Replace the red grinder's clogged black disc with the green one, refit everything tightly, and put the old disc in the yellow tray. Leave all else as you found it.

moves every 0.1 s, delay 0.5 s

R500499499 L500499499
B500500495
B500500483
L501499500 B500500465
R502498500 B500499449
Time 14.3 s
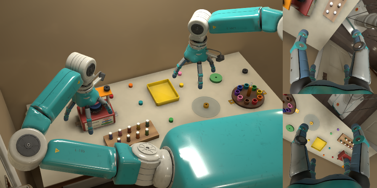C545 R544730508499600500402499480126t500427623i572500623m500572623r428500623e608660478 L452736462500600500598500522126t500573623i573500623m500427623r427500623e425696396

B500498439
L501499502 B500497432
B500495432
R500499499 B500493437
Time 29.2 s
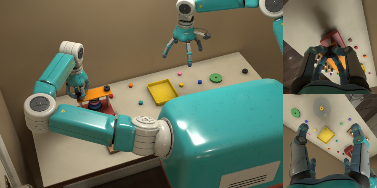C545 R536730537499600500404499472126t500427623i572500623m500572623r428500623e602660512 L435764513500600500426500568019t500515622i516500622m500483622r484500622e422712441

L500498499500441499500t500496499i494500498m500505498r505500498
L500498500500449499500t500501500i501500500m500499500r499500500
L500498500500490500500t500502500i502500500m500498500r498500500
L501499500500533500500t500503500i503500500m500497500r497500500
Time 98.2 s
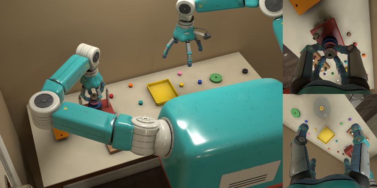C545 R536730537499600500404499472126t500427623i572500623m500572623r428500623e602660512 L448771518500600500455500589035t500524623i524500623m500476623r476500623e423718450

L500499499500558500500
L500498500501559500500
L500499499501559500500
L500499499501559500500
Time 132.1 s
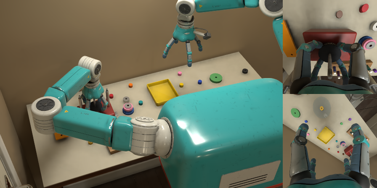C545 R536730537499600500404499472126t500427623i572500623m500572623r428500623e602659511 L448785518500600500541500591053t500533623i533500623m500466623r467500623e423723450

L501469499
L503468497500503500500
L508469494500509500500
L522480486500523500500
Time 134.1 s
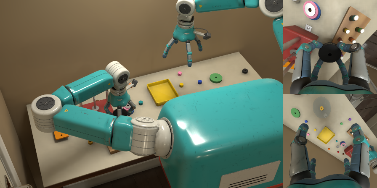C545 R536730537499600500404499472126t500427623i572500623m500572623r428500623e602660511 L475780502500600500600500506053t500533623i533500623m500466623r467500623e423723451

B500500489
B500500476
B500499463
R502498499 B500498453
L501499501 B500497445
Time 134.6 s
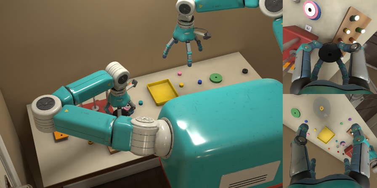C545 R536730537499600500404499472126t500427623i572500623m500572623r428500623e602660511 L475780502500600500600500506053t500533623i533500623m500466623r467500623e423723451

B500496436
B500494430
B500492426
R501499500 B500489425
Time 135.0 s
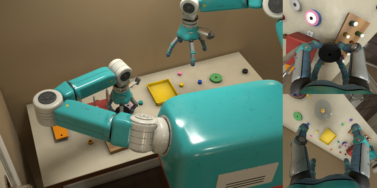C545 R543730538499600500402499480126t500427623i572500623m500572623r428500623e608660508 L479780509500600500600500499053t500533623i533500623m500466623r467500623e424723465

B500487424
L501499500 B501484426
B502482428
B503480435
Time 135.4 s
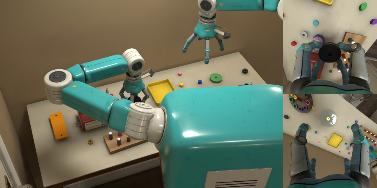C545 R564730542499600500400499502126t500427623i572500623m500572623r428500623e619660498 L495780527500600500597500477053t500533623i533500623m500466623r467500623e431723493

B503478446
B503476458
R499499500 L499498499 B503474469
L499498499 B502472478
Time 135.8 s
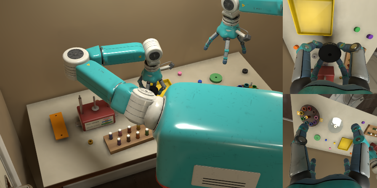C545 R582730540499600500402499521126t500427623i572500623m500572623r428500623e630659485 L512780539500600500591500458053t500533623i533500623m500466623r467500623e445724523

B502471490
R498498498
L499498498
hold
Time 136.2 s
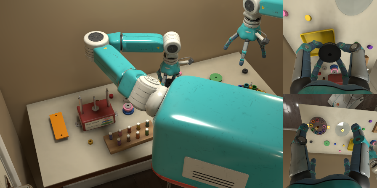C545 R598730537499600500407499537126t500427623i572500623m500572623r428500623e635660476 L528780548500600500583500444053t500533623i533500623m500466623r467500623e458724541

hold
hold
hold
hold
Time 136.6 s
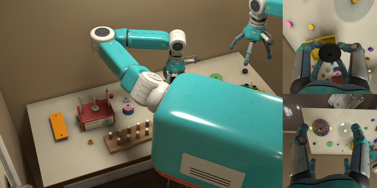C545 R601730537499600500408499540126t500427623i572500623m500572623r428500623e635660476 L531780550500600500581500441053t500533623i533500623m500466623r467500623e459723544

L497498500500499500500 B500500500
L494498502500497500500
L489500504500493500500
L483502507500490500500
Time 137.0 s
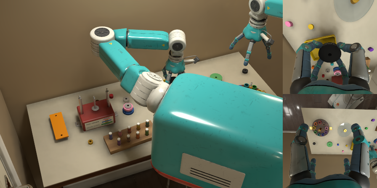C545 R601730537499600500408499540126t500427623i572500623m500572623r428500623e635660476 L531780550500600500581500441053t500533623i533500623m500466623r467500623e459723543

L478506509500490500500
L476508510500491500500
L481510508500493500500
L488510505500496500500
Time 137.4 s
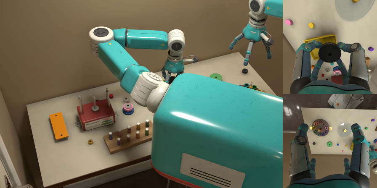C545 R601730537499600500408499540126t500427623i572500623m500572623r428500623e635660476 L529780550500600500583500444053t500533623i533500623m500466623r467500623e457723542

L495507502500498500500
L499505500
L500503499
L500502499
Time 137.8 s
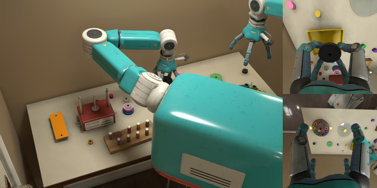C545 R601730537499600500408499540126t500427623i572500623m500572623r428500623e635660476 L520784555500600500590500457053t500533623i533500623m500466623r467500623e450721536

hold
hold
hold
L501504500
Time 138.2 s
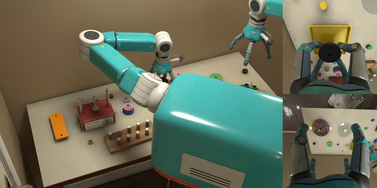C545 R601730537499600500408499540126t500427623i572500623m500572623r428500623e635660476 L518787556500600500591500459053t500533623i533500623m500466623r467500623e449722536

L503511500
L504518500
L504523501
L503522501
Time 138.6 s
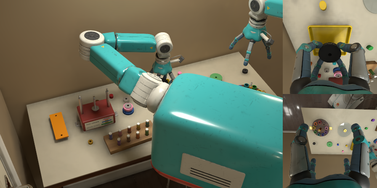C545 R601730537499600500408499540126t500427623i572500623m500572623r428500623e635660476 L518788556500600500591500459053t500533623i533500623m500466623r467500623e449722536

L501518500
L500512499
L500507499
L500503499
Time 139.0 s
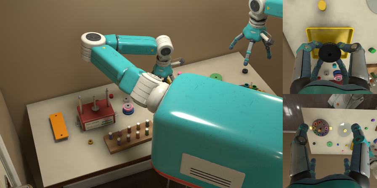C545 R601730537499600500408499540126t500427623i572500623m500572623r428500623e635660476 L519794556500600500591500459053t500533623i533500623m500466623r467500623e451727537

L500502499
hold
Li488501497r513501497
hold
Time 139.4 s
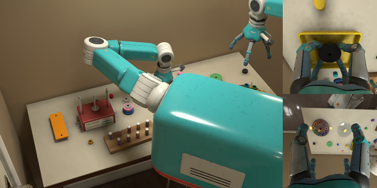C545 R601730537499600500408499540126t500427623i572500623m500572623r428500623e635660476 L520802556500600500591500459053t500533623i533500623m500466623r467500623e452731538

hold
L500499500
hold
hold
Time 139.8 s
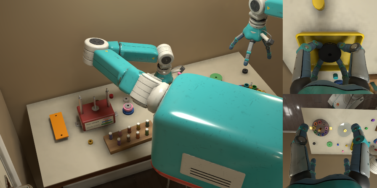C545 R601730537499600500408499540126t500427623i572500623m500572623r428500623e635660476 L520803556500600500591500459053t500533623i533500623m500466623r466500623e452731538

hold
hold
hold
hold
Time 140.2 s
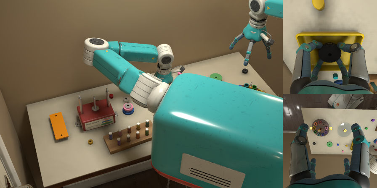C545 R601730537499600500408499540126t500427623i572500623m500572623r428500623e635660476 L520803556500600500591500459053t500533623i533500623m500466623r467500623e452731538

hold
hold
Lt500496499i494501499m500507499r507501499
L499500499500499499500t500499500i499500500m500501500r501500500
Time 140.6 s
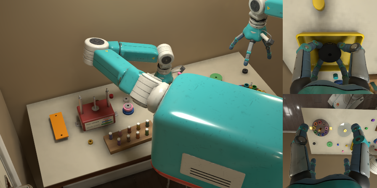C545 R601730537499600500408499540126t500427623i572500623m500572623r428500623e635660476 L520803556500600500591500459053t500533623i533500623m500466623r467500623e452731538

Lt500502500i502500500m500498500r499500500
L499500499500500500500t500503500i503500500m500497500r497500500
Lt500504500i503500500m500496500r496500500
Li503500500
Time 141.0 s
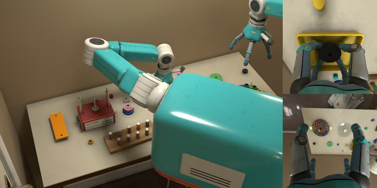C545 R601730537499600500408499540126t500427623i572500623m500572623r428500623e635660476 L520803556500600500591500459053t500533623i533500623m500466623r466500623e452731538

Li503500500m500496500r496500500
L499499499
L499495499i502500500
L500490500i502500500r499500500
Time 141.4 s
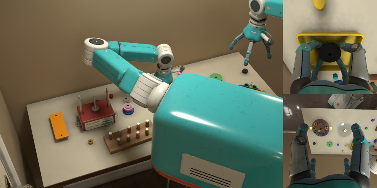C545 R601730537499600500408499540126t500427623i572500623m500572623r428500623e635660476 L520803556500600500591500459058t500536623i536500623m500465623r465500623e452731538

L500482500i501500500
L502476500
L510474503500496500500
L522475508500490500500t500501500
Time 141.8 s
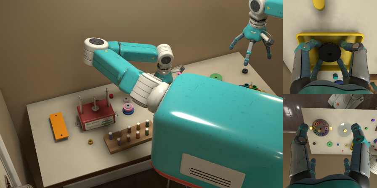C545 R601730537499600500408499540126t500427623i572500623m500572623r428500623e635660476 L520803556500600500591500459063t500538623i538500623m500461623r461500623e452731538

L539480515500481500500
L553487520500471500500
L560493522500459501500
L561496523500450501500
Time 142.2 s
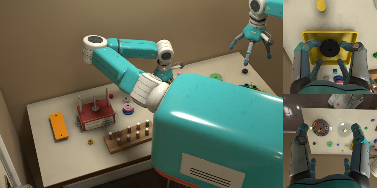C545 R601730537499600500408499540126t500427623i572500623m500572623r428500623e635660476 L520795556500600500592500460064t500538623i539500623m500461623r461500623e453727538

L561499522500446500500
L560501522500446499500
L557503521500453500500
L552503519500461500500
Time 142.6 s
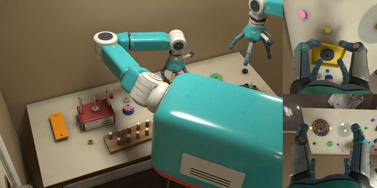C545 R601730537500600500408499540126t500427623i572500623m500572623r428500623e635660476 L542788565500600500600500503065t500539623i539500623m500461623r461500623e472732549

L540503514501473500500
L526503510501483500500t500504500i504500500m500497500r496500500
L514504506501491499500
L506504502t500503500r497500500
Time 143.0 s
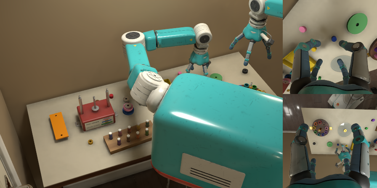C545 R601730537500600500408499540126t500427623i572500623m500572623r428500623e635660476 L565788574500600499575500566065t500539623i539500623m500461623r461500623e499737555

L501504500
L499503499
hold
hold
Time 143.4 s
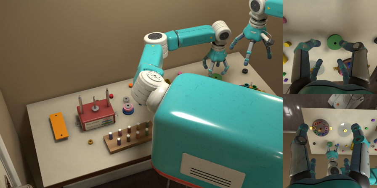C545 R601730537499600500408499540126t500427623i572500623m500572623r428500623e635660476 L581791580500600500547501588068t500541623i540500623m500460623r459500623e513738554

L500498500
hold
L500499499
L501505500
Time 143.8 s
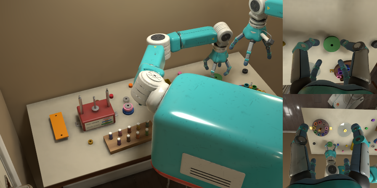C545 R601730537499600500408499540126t500427623i572500623m500572623r428500623e635660476 L581793580500600500546500589071t500543623i543500623m500458623r458500623e514739554

L503512501
L503518501
L502520502
L502516501
